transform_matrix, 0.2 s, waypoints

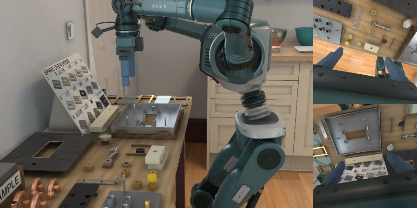R 416 12 320, 0 0 -100, 0 100 0, 110. L 381 414 303, 0 0 -100, 0 -100 0, 110. Base. Camera 210 1567 558, 8 -96 -28, -100 -7 -2
right matrix: -1.000 0.001 0.000 0.416 0.001 1.000 -0.001 0.012 0.000 -0.001 -1.000 0.320; gripper: 0.110
left matrix: 1.000 0.000 0.000 0.381 0.000 -1.000 -0.001 0.414 0.000 0.001 -1.000 0.303; gripper: 0.110
base: 0.000 0.000 0.000

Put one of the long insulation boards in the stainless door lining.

right matrix: -1.000 0.001 0.000 0.416 0.001 1.000 0.000 0.012 0.000 0.000 -1.000 0.320
left matrix: 1.000 0.000 0.000 0.382 0.000 -1.000 0.000 0.413 0.000 0.000 -1.000 0.303
base: 0.003 0.005 0.004
